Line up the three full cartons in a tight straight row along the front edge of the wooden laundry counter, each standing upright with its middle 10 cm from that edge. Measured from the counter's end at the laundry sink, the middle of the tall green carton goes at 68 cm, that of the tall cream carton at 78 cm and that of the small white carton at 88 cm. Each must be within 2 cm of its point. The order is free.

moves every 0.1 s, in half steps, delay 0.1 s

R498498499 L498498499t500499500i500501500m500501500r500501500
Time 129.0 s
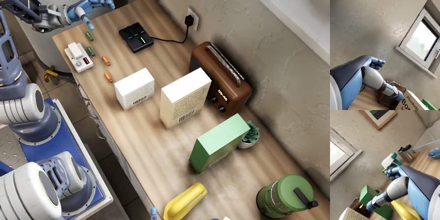C564 R510681267537490592593510464080t513490603i518589604m503590605r489590602e447615266 L454671419581493441445528421081t513510603i518411604m503411605r489410602e391615387

L509498488506502500500t500496501i500502501r500503500
L524498471514506502500t500487503i500507502m500504500
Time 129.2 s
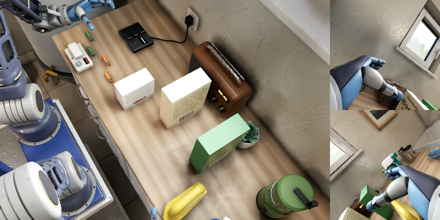C564 R510681268537490592593510464080t513490603i518589604m503590605r489590602e447615266 L454671419581493441445528421081t513509604i518412605m503411605r489411602e391615387

L539498454522510502500t500499500i500501500m500502500r500501500
L550496445531512502500
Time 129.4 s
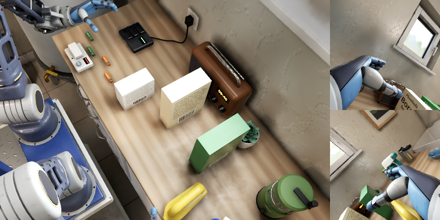C564 R510681268537490592593510464080t513490603i518589604m503590605r489590602e447615266 L458671415579498439442533425077t513503605i518415606m503413605r489413602e392615386

L552496444534514503500t500506499
L552496444534514503500
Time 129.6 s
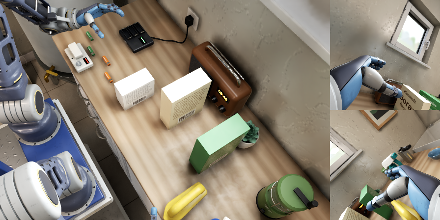C564 R510681268537490592593510464080t513490603i518589604m503590605r489590602e447615266 L464671408576506435439541432080t513506604i518414605m503413605r489412602e395614384

L550496445534514503500
L547496446534514503500
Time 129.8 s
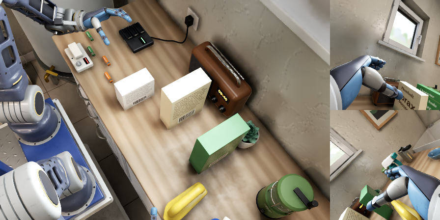C564 R510681268537490592593510464080t513490603i518589604m503590605r489590602e447615266 L469672402572516432435549442081t513508604i518413605m503413605r489412602e397613381

L544496450532514502500
L544496450532514502500
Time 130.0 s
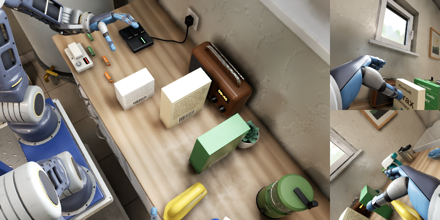C564 R510681268537490592593510464080t513490603i518589604m503590605r489590602e447615266 L474672397568525431431555452081t513509604i518413605m503413605r489412602e399612378

L544496450534514503500
L544496450535514501500
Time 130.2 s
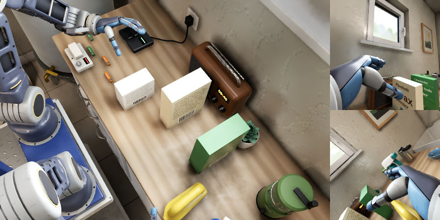C564 R510681268537490592593510464080t513490603i518589604m503590605r489590602e447615266 L479672391564534431429559463081t513509604i518413605m503413605r489412602e400611375

L544496452533514500500
L541496453532512502500
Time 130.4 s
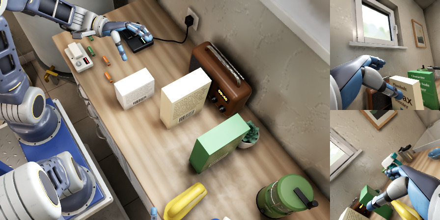C564 R510681267537490592593510464080t513490603i518589604m503590605r489590602e447615266 L484672386560544433427563475081t513509604i518413605m503413605r489412602e402611372

L541496453534512503500
L542496451534514503500
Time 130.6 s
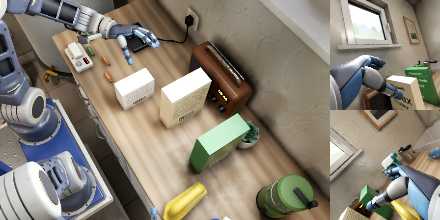C564 R510681267537490592593510464080t513490603i518589604m503590605r489590602e447615266 L489672381557552436425565487081t513509604i518413605m503413605r489412602e402610369

L540496451534514503500
L540496451534514503500
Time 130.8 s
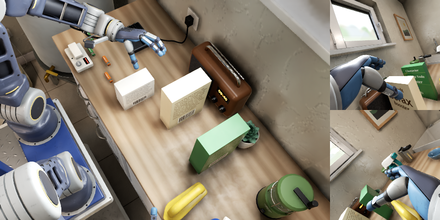C564 R510681268537490592593510464080t513490603i518589604m503590605r489590602e447615266 L494672375553561441424565500081t513509604i518413605m503413605r489412602e403610367

L542496451532514502500
L542496451532514502500
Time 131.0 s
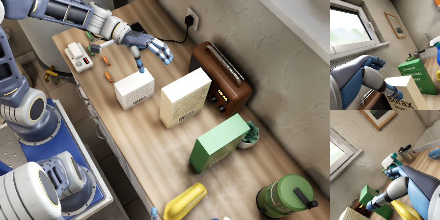C564 R510681267537490592593510464080t513490603i518589604m503590605r489590602e447615266 L498672370549569446424563512081t513509604i518413605m503413605r489412602e403609364

L540496451534514503500
L540496451535512501500
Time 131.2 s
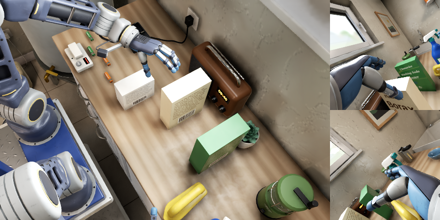C564 R510681267537490592593510464080t513490603i518589604m503590605r489590602e447615266 L503672365545576453424560524081t513509604i518413605m503413605r489412602e404609363

L542498451533512500500
L542498451532514502500
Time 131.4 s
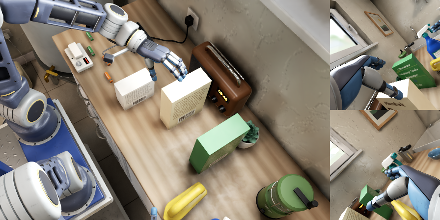C564 R510681267537490592593510464080t513490603i518589604m503590605r489590602e447615266 L507672360543582461425556535081t513509604i518413605m503413605r489412602e405609361

L542496449534514503500
L541498447534514503500
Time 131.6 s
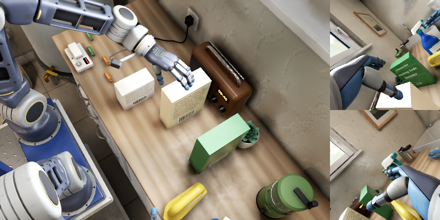C564 R510681267537490592593510464080t513490603i518589604m503590605r489590602e447615266 L512672355540586470427550546081t513509604i518413605m503413605r489412602e406609362

L541498447532514502500
L543498447532514502500
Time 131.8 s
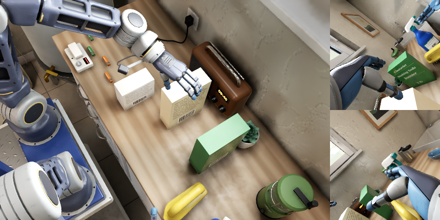C564 R510681267537490592593510464080t513490603i518589604m503590605r489590602e447615266 L517672350538590479429543556081t513509604i518413605m503413605r489412602e408610363

L545498446534514503500
L546498444535514501500
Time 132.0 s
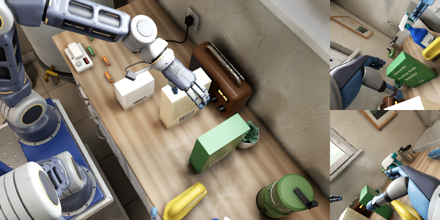C564 R510681267537490592593510464080t513490603i518589604m503590605r489590602e447615266 L522673344536593488432534565081t513509604i518413605m503413605r489412602e412611364

L548500442533512500500
L551502441533512500500
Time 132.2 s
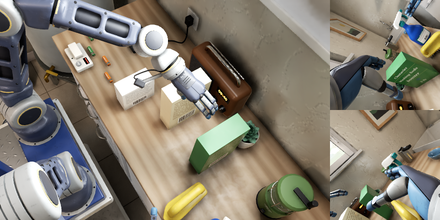C564 R510681267537490592593510464080t513490603i518589604m503590605r489590602e447615266 L527673338535594499435525572081t513509604i518413605m503413605r489412602e417612365

L551508439535514501500
L551514439534514503500
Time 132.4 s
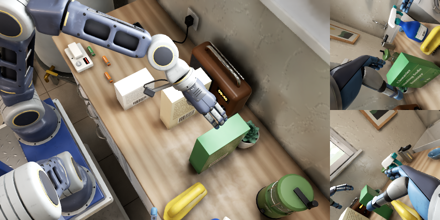C564 R510681267537490592593510464080t513490603i518589604m503590605r489590602e447615266 L533673332535593509439515578081t513509604i518413605m503413605r489412602e423614363

L546524450528512503500
L535534468518508501500
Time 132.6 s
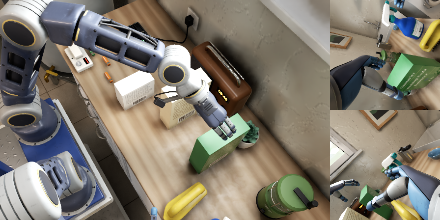C564 R510681267537490592593510464080t513490603i518589604m503590605r489590602e447615266 L539675326534592518443505582081t513509604i518413605m503413605r489412602e431616360

L519528482
hold
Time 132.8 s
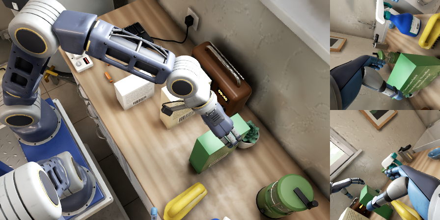C564 R510681267537490592593510464080t513490603i518589604m503590605r489590602e447615266 L543679323534591522445500583081t513508604i518413605m503413605r489412602e437619357

L498500499
hold
